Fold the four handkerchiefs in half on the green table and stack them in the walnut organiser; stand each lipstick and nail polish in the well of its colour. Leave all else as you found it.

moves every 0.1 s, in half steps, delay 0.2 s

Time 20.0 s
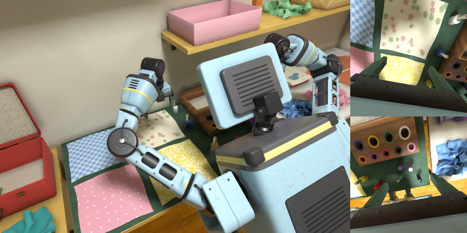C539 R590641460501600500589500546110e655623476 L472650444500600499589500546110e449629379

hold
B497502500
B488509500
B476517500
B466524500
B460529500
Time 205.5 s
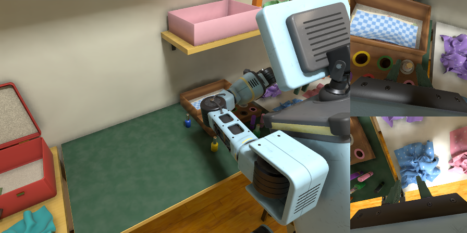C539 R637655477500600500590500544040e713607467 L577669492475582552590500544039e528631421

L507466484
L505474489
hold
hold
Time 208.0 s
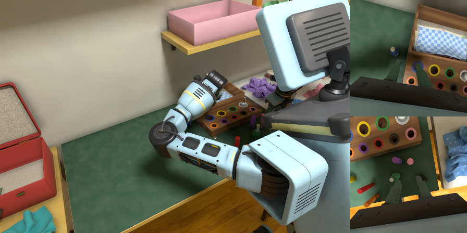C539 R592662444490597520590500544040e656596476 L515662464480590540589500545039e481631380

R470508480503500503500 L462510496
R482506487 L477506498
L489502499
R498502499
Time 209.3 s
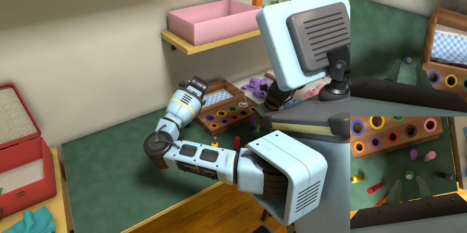C539 R582669440488597523590500544040e647598475 L504669464481591538590500544039e480634377

R497526507 L495524511e501502503
R497524507 L495524511e501502503
R498524505 L494522508
R498518504 L497516507
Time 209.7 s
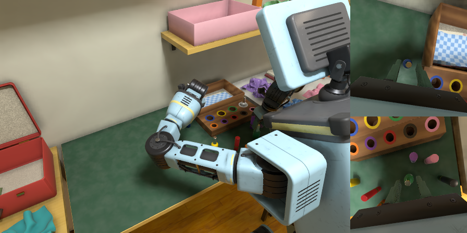C539 R582674442488597523590500544040e646602476 L503675467481591537590501544039e480635378

R499512502 L498510505
hold
R500502500
hold
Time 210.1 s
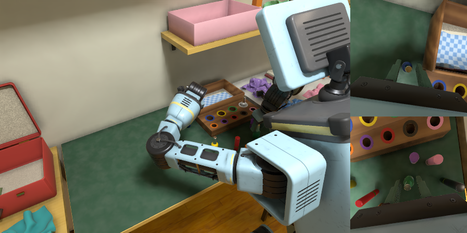C539 R581678443488597523590500544040e646604476 L502677468481591537590501544039e481636378

hold
R500500500501500498488 L500500500500500500488
hold
R500500500500500500500
hold
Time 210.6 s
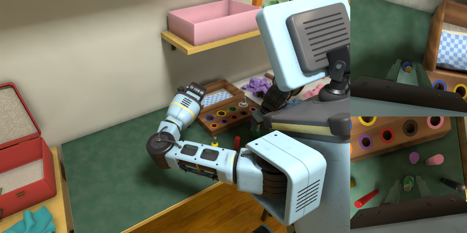C539 R581678443489597523590499544030e645604476 L502678468481591537590501544031e481636378

R500500500500500500481 L500500500500500500481
hold
hold
hold
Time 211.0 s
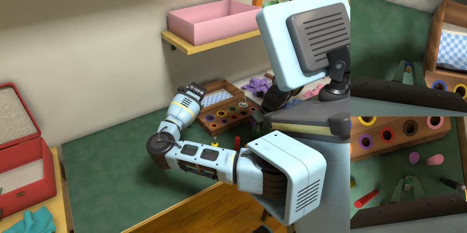C539 R581678443489597523590500544016e645604476 L502678468481591537590501544015e481636378

R500500500500500500493
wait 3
L500496500
L500490500
L501478498
L503466497501500498500
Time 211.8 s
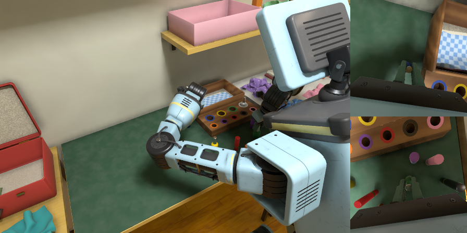C539 R581678443489597523590499544015e645604476 L502677468481591537590501544015e481636378

L508454493
L515450487
L523460484
L526472486
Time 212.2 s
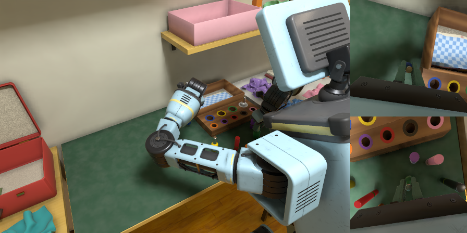C539 R581678443489597523590499544015e645604476 L503669467482591538590500544015e480632378

L539484491
L549490498
L557494504
L559496510e519492535
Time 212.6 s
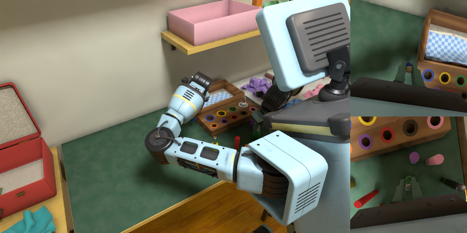C539 R581678443489597523590499544015e645604476 L509664465482591538590500544015e481631379

L556500512
L550504516
L541510516
L531514514
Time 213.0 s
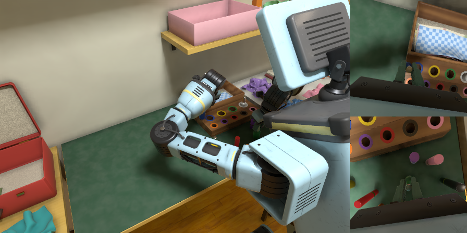C539 R581678443489597523590500544015e645604476 L523663467482591538590500544015e486630389

L523512508
L514508504
L505504502
hold
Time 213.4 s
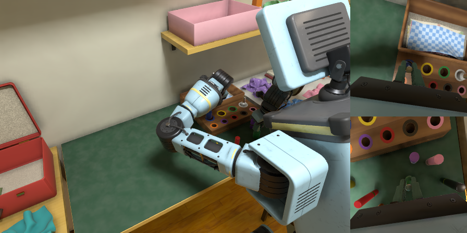C539 R581678443489597523590499544015e645604476 L529666469482591538590500544015e489632392

hold
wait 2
L501500503
L503500503
L503502503502500501500
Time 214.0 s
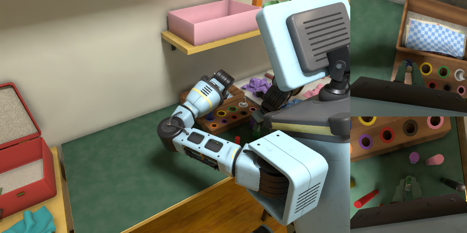C539 R581678443489597523590499544015e645604476 L529666470482591538590500544015e489632393

L501502503
L502504501
L502504501
L500506500
